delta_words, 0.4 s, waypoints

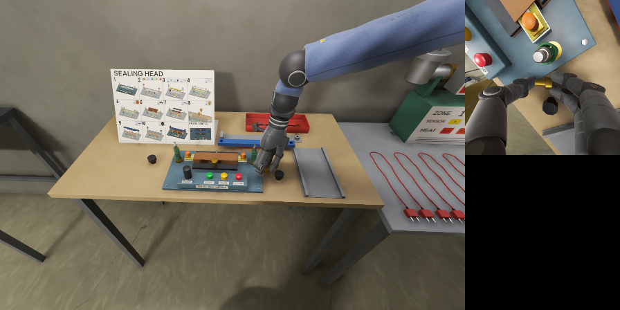R 116 544 496, -14 98 -16, 65 21 73, 27, tips 0 -24 176, 15 25 178, -15 25 178. Base. Head -4 43. Camera 572, 0 69 72, 100 0 0

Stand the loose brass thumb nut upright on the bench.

R right 1 up 13 away 1 tipaway 1 ccw 1 tipright 1 close 15t500507498i500495499m500495499
